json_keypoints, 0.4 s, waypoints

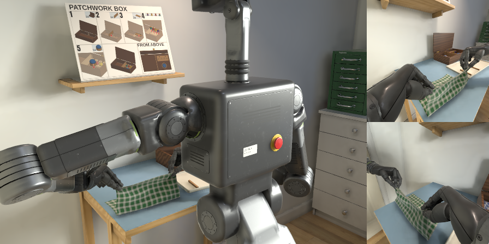R 319 6 107, 0 66 -75, 89 34 30, 0, tips 14 40 125, 25 48 125, 5 48 126, -10 43 56, -22 42 51. L 337 216 107, -2 -68 -73, -89 35 -31, 0, tips 12 -40 125, 23 -45 124, 2 -48 125, -10 -43 56, -22 -42 51. Base. Camera -631 630 604, 79 -56 -26, -59 -81 -2
{"right": {"points": [319.5, -74.0, 196.6, 310.0, 2.2, 103.9, 327.8, 9.1, 109.9], "thumb": [14.2, 39.5, 124.9], "index": [24.6, 47.6, 124.9], "middle": [4.7, 48.1, 126.2], "ring": [-10.0, 43.0, 55.8], "little": [-21.9, 41.9, 50.6]}, "left": {"points": [338.8, 297.7, 194.5, 327.8, 219.4, 103.7, 345.5, 212.4, 109.8], "thumb": [11.9, -40.1, 125.1], "index": [23.1, -45.4, 124.0], "middle": [2.0, -47.9, 125.4], "ring": [-10.0, -42.6, 56.0], "little": [-21.6, -41.7, 50.7]}, "base": [0.0, 0.0, 0.000]}

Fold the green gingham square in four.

{"right": {"points": [346.4, -75.0, 173.5, 327.2, 1.1, 82.2, 345.6, 7.9, 86.2], "thumb": [16.6, 59.2, 117.5], "index": [21.4, 40.1, 122.0], "middle": [4.9, 38.4, 120.8], "ring": [-10.2, 43.2, 55.7], "little": [-21.5, 41.9, 50.5]}, "left": {"points": [365.5, 296.4, 171.5, 344.9, 218.6, 82.0, 363.1, 211.5, 86.1], "thumb": [16.5, -61.2, 117.3], "index": [20.7, -39.0, 121.0], "middle": [4.8, -38.6, 120.3], "ring": [-10.5, -42.1, 56.6], "little": [-21.2, -41.7, 50.7]}, "base": [0.0, 0.1, 0.000]}
